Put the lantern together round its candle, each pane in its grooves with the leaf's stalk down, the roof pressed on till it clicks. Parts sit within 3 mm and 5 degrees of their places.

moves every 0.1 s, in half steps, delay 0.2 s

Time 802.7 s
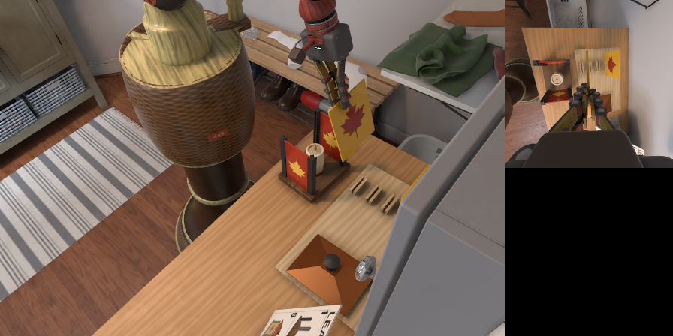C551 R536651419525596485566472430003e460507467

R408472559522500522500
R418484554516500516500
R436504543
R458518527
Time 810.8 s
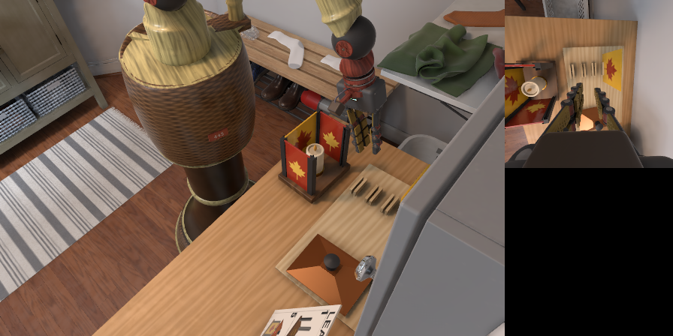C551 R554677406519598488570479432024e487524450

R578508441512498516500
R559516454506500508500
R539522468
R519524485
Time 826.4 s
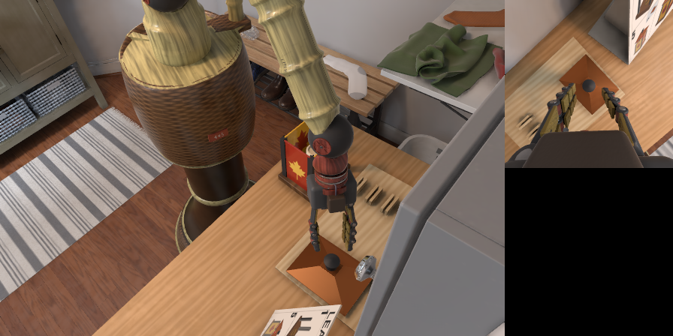C551 R525700357503597474401500488056e483550425

R499548491
R497524495
R496512501
R498502499
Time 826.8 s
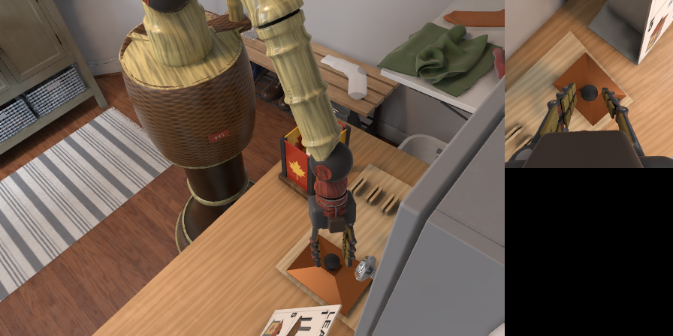C551 R526712354503597475401500488056e486561419

hold
hold
hold
R497496501500500500460
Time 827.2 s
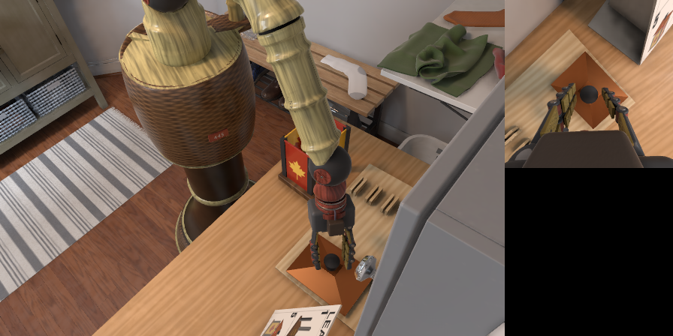C551 R526715353504597474401500488056e486563419

R497496503500500500460
R497496503500500500460
hold
R497498501500500500460
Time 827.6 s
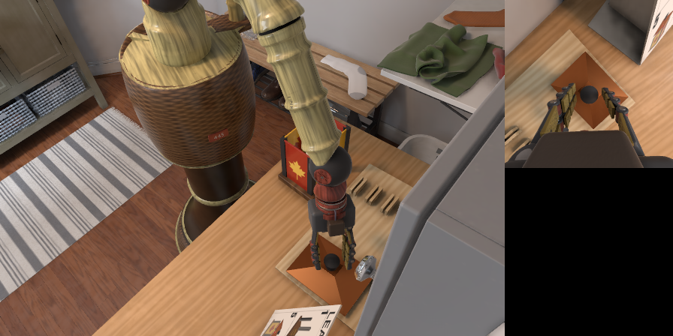C551 R526715353503597474401500488056e486563419

R497498501500500500460
R497496501500500500461
hold
hold
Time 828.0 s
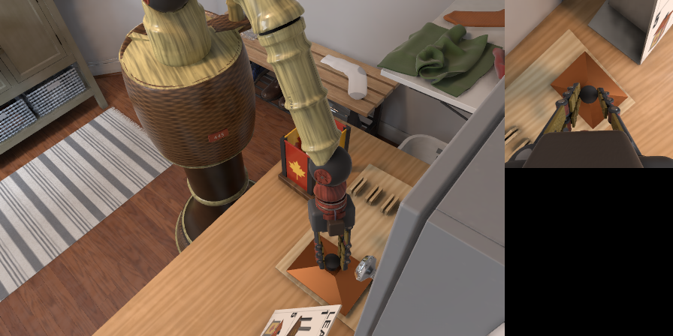C551 R526716353503597474401500488036e486563419

hold
R497494501
R497484501
R498468499
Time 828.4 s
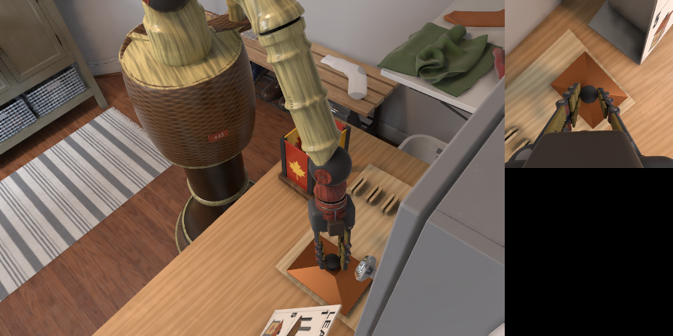C551 R526716353503597475401500488036e486563419

R498438499
R497412501498498499500
R498394506498490499500
R496392511500480500500
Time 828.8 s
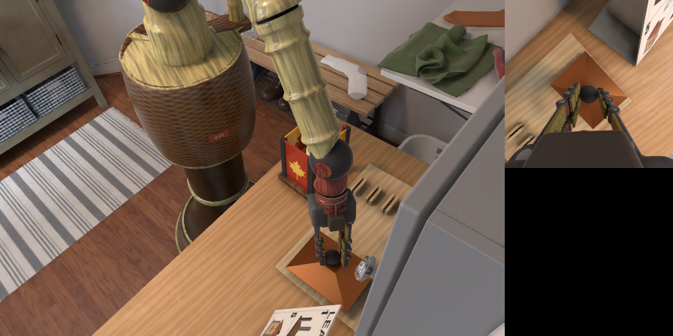C551 R526710353503597474401500488036e485558420

R497398516502468501500
R498406518502458501500
R498418525500450500500
R497424530500448500500
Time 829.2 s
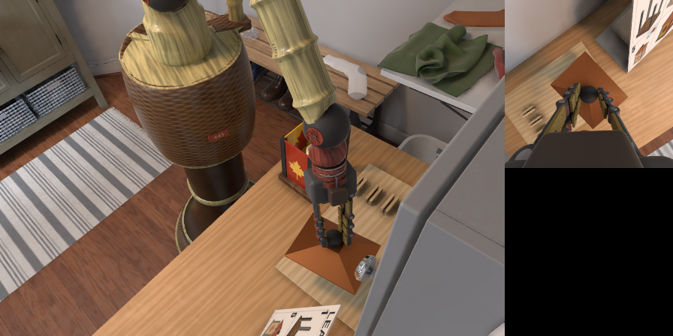C551 R526688356508596475404500471036e479543427

R495432542500448500500
R496438551502448501500
R497450562500448500500
R497460568500448500500
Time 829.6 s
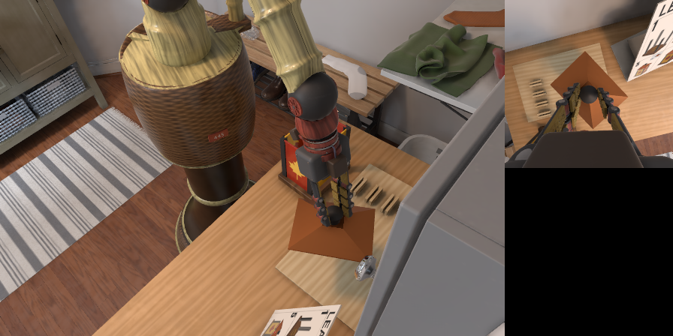C551 R525675362515596478418500443036e473530433

R495472576500448500500
R494478578502448501500
R494484578502448501500
R494486578500448500500
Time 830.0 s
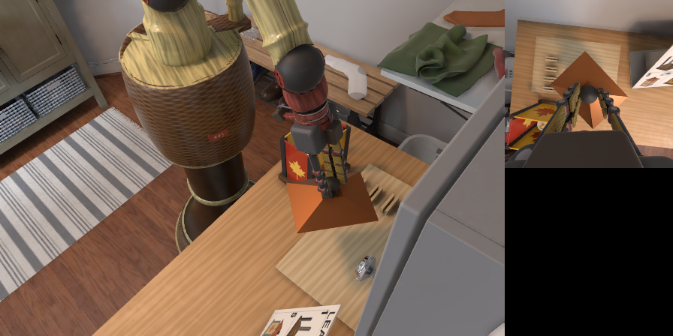C551 R525668375522596485444499417036e467523442

R492492579500448500500
R493494582500450500500
R493496588502456501500
R493498590502464501500
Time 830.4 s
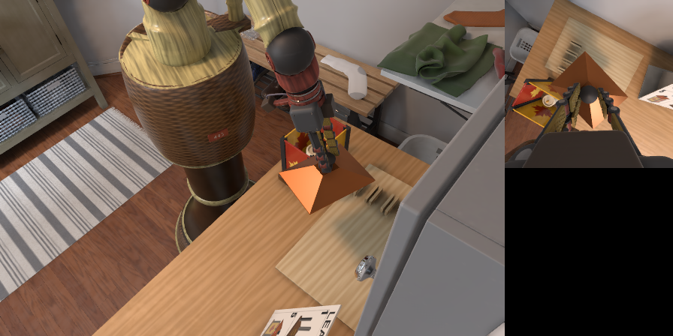C551 R524666393526596494481499402036e463521450

R493500582502476501500
R493502567503488499500
R494500544501496498500e491502520
R495498528e494504511
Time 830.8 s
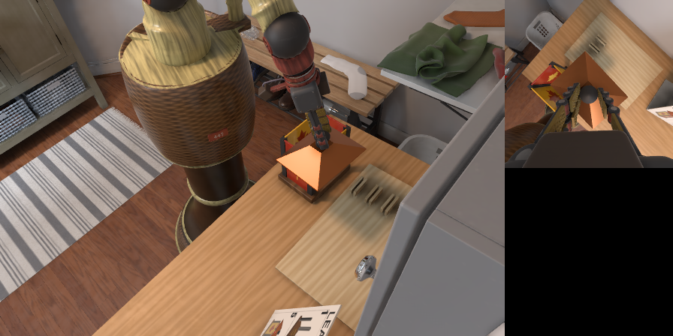C551 R524666410526597500503499400036e459520458

R496496513e499502504
Re503502497
hold
hold
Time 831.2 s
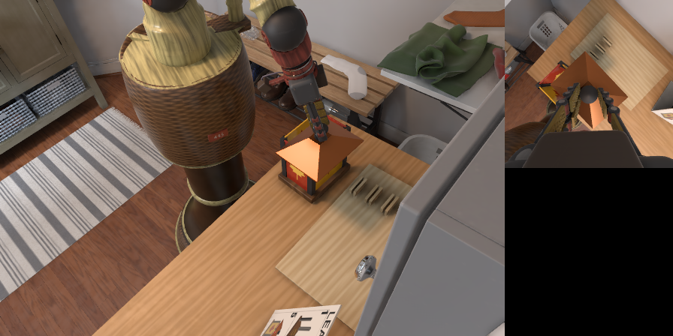C551 R523667415526596500504499400036e458519461

R497496501500500500500
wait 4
R496494511
R494494525
R494496546
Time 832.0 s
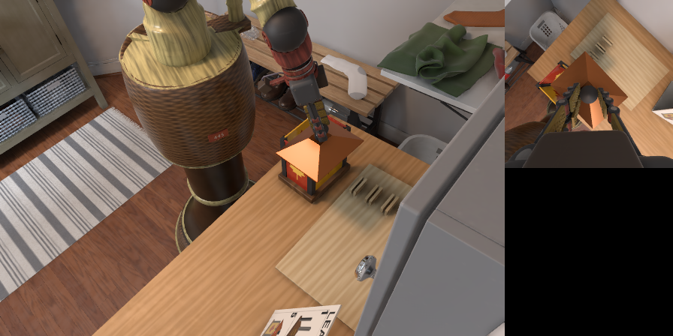C551 R524667415526597501504500400036e458519461

R493496563503498499500
R493496567
R493498563
R496504547
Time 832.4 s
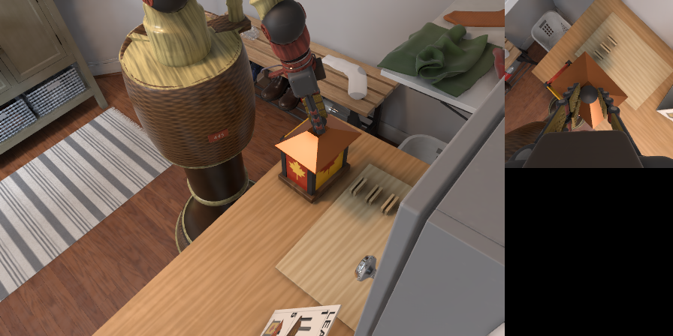C551 R523667421526597500504499400036e456518465

R497510530
R497512516
R496510507
R497504503
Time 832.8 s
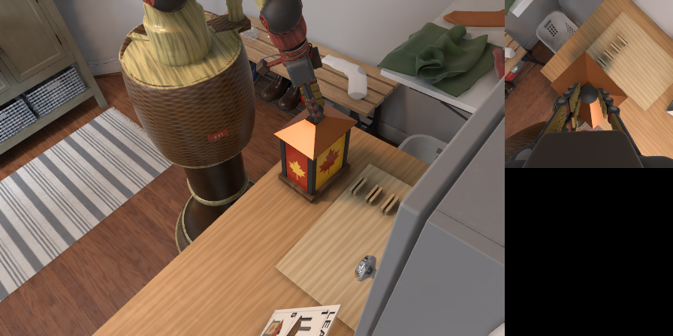C551 R523668432526596501504500400036e455518469

R496500501
R497498501
hold
R497496501
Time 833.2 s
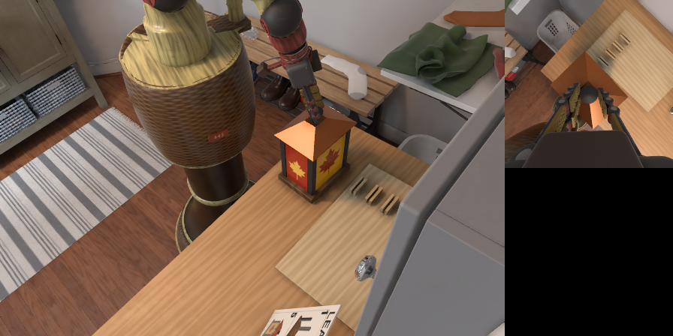C551 R523671434526596502504501400036e455519469

hold
hold
R496502501
R496508501
R497510501501502498500
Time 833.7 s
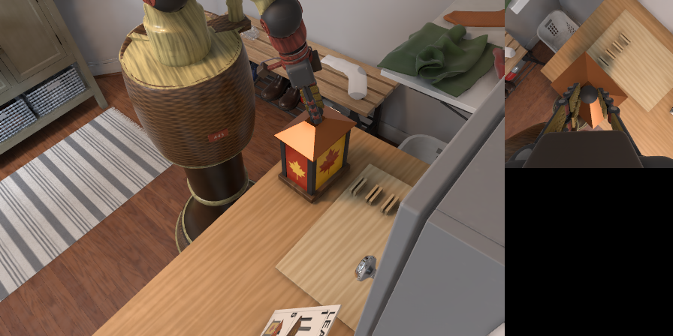C551 R523671434526596502504501400036e455519468

R498510499
R497510501
R496512501
R496514501
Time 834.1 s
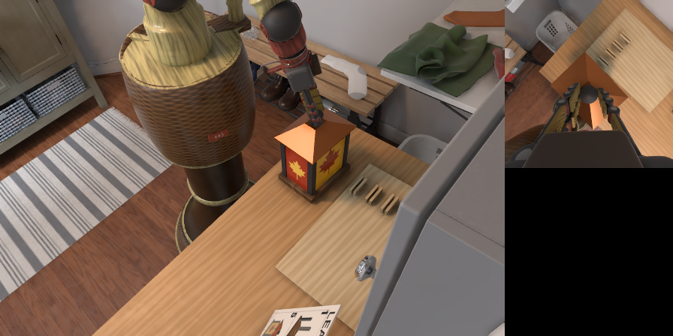C551 R523673433527596501504501400036e456521468

R496516501
hold
R495516503
hold
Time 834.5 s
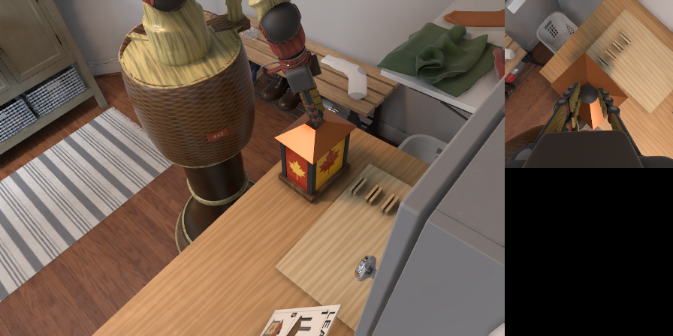C551 R523673434528596502504501400036e456521467

R496516501
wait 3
R496512501
R496508501
R496504501
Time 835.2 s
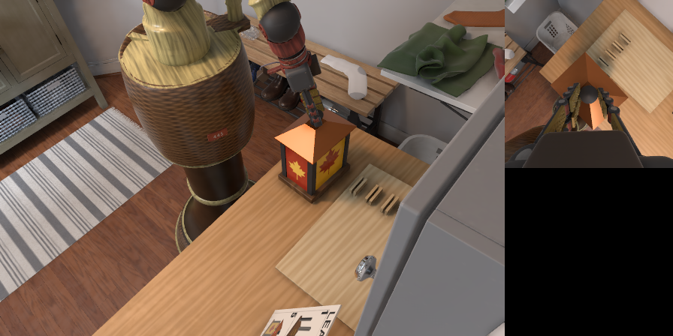C551 R523673434528596502504501400036e456521468

R496502501
hold
R496500501
hold
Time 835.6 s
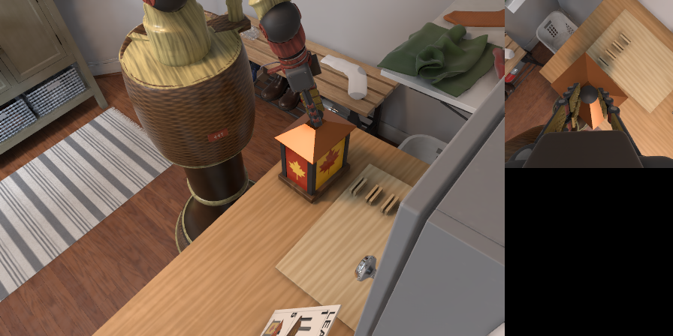C551 R523673434528596502504501400036e456521468

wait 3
R496496501
hold
R496494501
hold
hold
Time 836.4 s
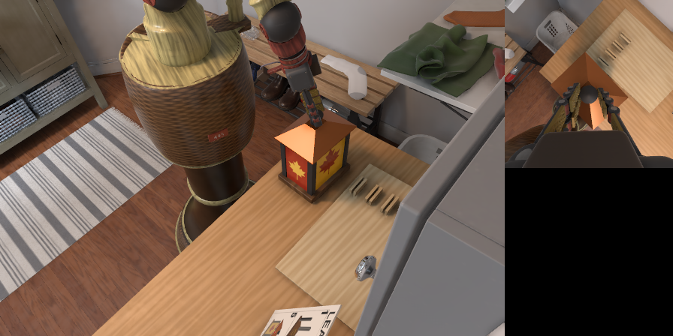C551 R523673434527596502504501400036e456521468

hold
hold
hold
R496496501500500500528
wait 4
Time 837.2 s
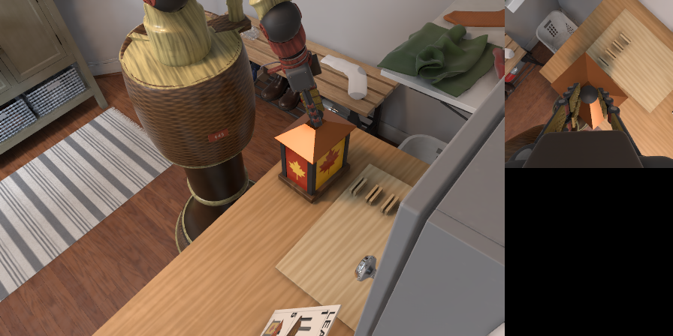C551 R523673434527596502504501400036e456521468

hold
hold
hold
hold
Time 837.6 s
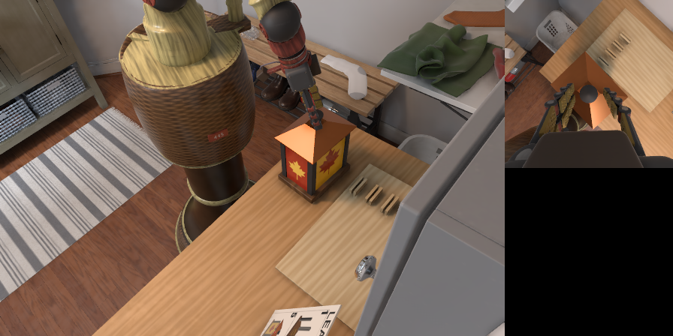C551 R522673434527596502504501400064e456521468

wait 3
R496490501
R492478499
R485454500
R479426500
R477406499
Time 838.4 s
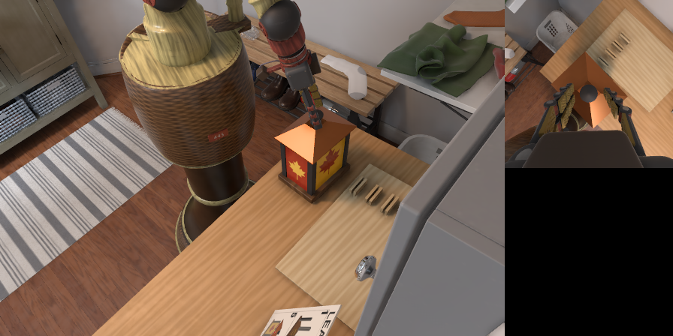C551 R522672433527596502503501400064e455520469

R477396499
R482400498
R486410498
R490428499
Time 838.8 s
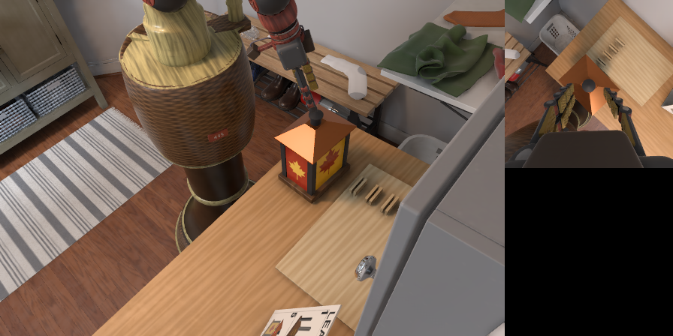C551 R518655433528596501504500400064e444512477

R492450499
R494472500
R496488501
hold
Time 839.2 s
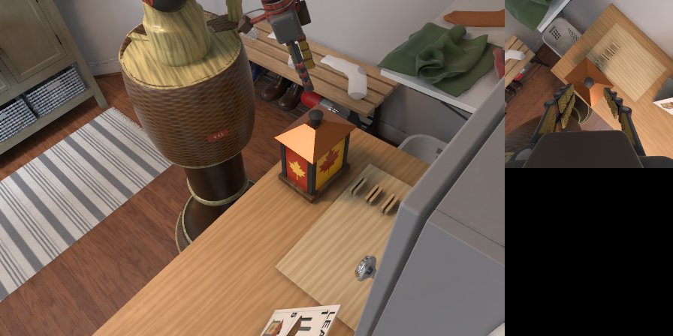C551 R516640433528596501504500400064e435508484

hold
hold
hold
hold
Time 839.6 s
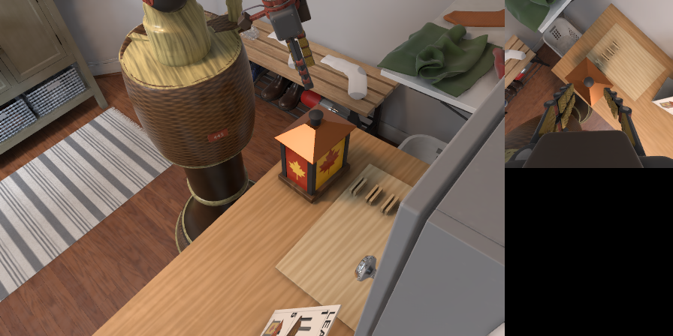C551 R516639433527596502504501400064e435507484

hold
hold
hold
hold
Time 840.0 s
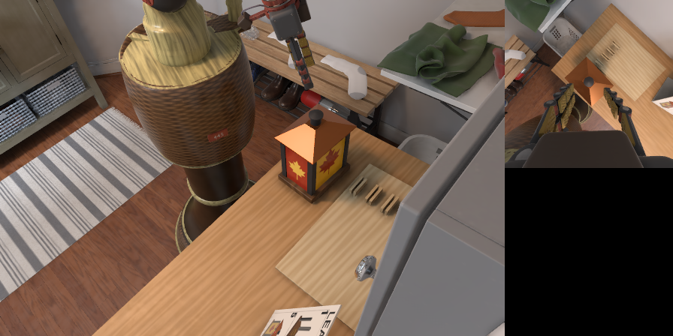C551 R516639433527596502504501400064e435507484

hold
hold
hold
hold
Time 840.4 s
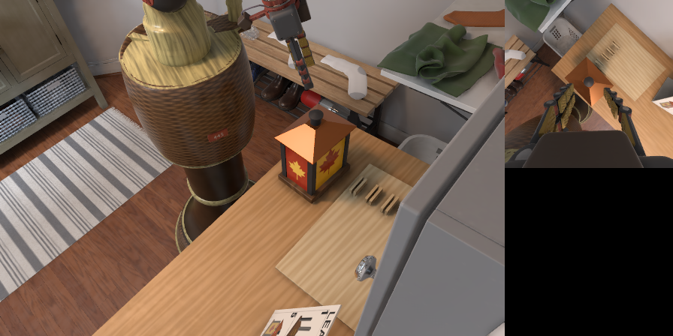C551 R516639433527596502504501400064e435507484

done
